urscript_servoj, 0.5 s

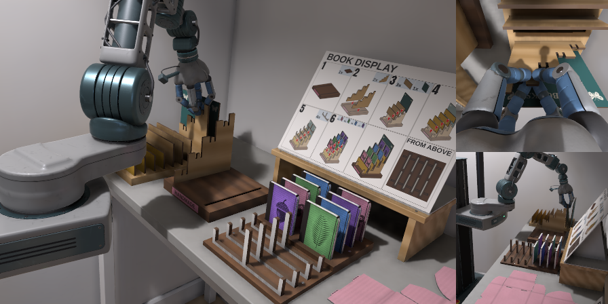R joints -21 -29 19 102 16 45 -16, 546 354 171, 28 4 -96, 55 81 20, 8, tips 0 -15 155, 14 0 156, 0 13 156, -13 0 156. Torso joints 592. Base. Camera 2 -690 492, 50 79 -36, 86 -51 8
servoj([-0.3697, -0.5123, 0.3387, 1.7777, 0.2708, 0.7913, -0.2851])
rq_move(242)
set_thumb([0.000, -0.015, 0.155])
set_index([0.014, 0.000, 0.156])
set_middle([0.000, 0.013, 0.156])
set_ring([-0.013, 0.000, 0.156])
set_torso([0.592])
set_base([0.000, 0.000, 0.0000])

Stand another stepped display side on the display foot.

servoj([-0.3350, -0.5498, 0.0961, 1.7984, 0.2720, 0.9871, -0.4768])
rq_move(255)
set_thumb([0.000, 0.007, 0.143])
set_index([-0.019, 0.000, 0.132])
set_middle([0.000, -0.019, 0.132])
set_ring([0.021, 0.000, 0.132])
set_base([0.000, 0.000, -0.0004])
